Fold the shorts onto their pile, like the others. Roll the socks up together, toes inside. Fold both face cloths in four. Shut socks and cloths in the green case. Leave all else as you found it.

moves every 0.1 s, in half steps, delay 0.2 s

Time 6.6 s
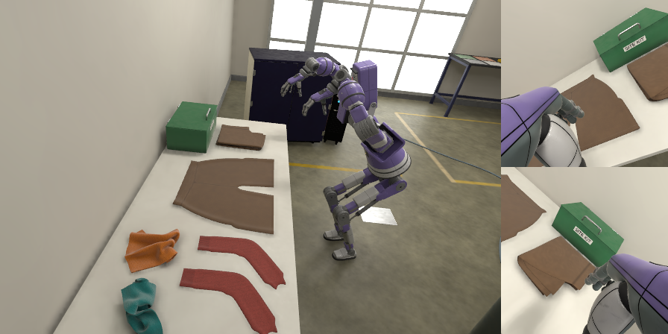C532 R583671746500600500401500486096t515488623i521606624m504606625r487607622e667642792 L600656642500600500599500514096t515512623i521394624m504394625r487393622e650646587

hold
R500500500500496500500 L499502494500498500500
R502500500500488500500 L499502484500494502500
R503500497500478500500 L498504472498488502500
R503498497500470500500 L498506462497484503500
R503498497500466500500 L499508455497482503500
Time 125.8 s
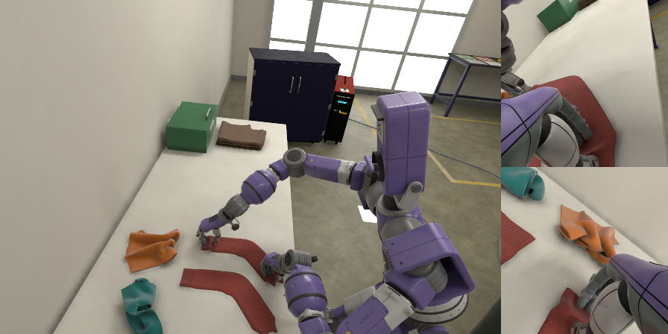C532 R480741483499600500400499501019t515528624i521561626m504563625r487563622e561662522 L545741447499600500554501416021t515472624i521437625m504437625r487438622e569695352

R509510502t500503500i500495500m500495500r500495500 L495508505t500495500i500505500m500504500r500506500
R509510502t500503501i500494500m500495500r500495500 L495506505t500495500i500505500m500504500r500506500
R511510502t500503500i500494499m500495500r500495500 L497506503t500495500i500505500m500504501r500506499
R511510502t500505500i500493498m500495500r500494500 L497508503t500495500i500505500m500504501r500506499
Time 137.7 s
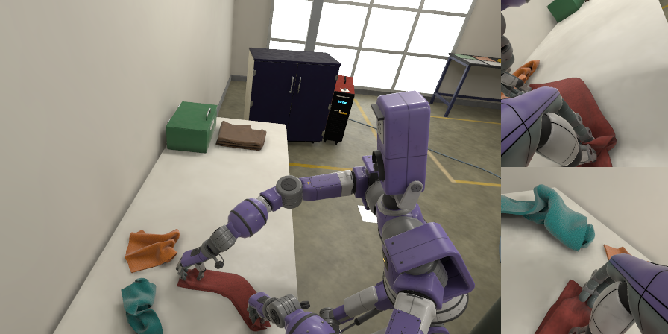C532 R470740439499600500400499503036t515521624i521572625m504572625r487572622e552668481 L532741404500600500552500415000t515463626i522449626m503450625r488453622e586677324

R488490502501500524500
R474492503501500526500
R457496501501500522500
R445496501499500515500
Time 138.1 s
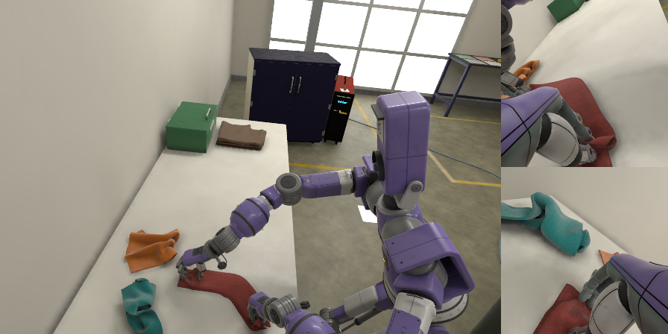C532 R468739439489599501401489504036t515521624i521572625m504572625r487572622e552667485 L532741404500600500552500415000t516463625i522449626m503450625r488453622e586677324

R454482506500498508500
R470466511501494506500
R485452515501490504500
R498444519500484500500e491456555
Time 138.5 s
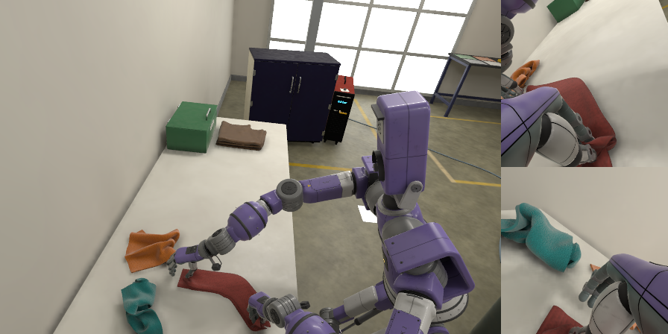C532 R459737440478598501402478503036t515521624i521572625m504572625r487572622e552670479 L532741404500600500552500415000t516463625i522449626m503450625r488453622e586677324

R510442527502474498500
R521446530503466493500
R530454535502464491500
R536456533500464492500
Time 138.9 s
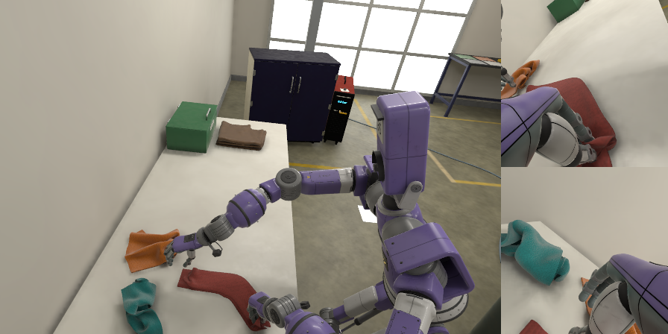C532 R458726443477597499403477491036t515521624i521572625m504572625r487572622e551662489 L532741404500600500552500415000t516463625i522449626m503450625r488453622e586678324

R542464534503466493500
R548466533503466493500
R552472532502466491500e524472566
R551474530500466492500e525476560
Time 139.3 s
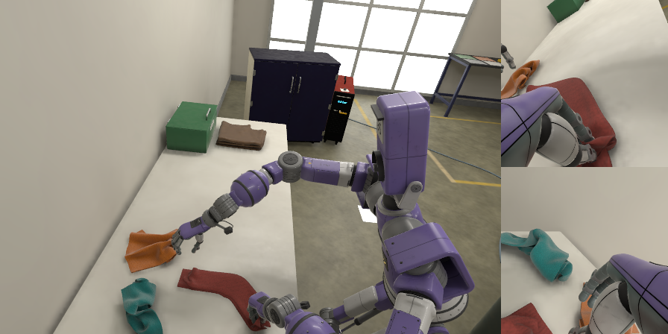C532 R465717450482598496407482467036t515521624i521572625m504572625r487572622e553654505 L532741404500600500552500415000t516463625i522449626m503450625r488453622e586678324

R553480530502466491500e526482554
R554484525502464491500
R556488523502462491500
R553494517503462493500
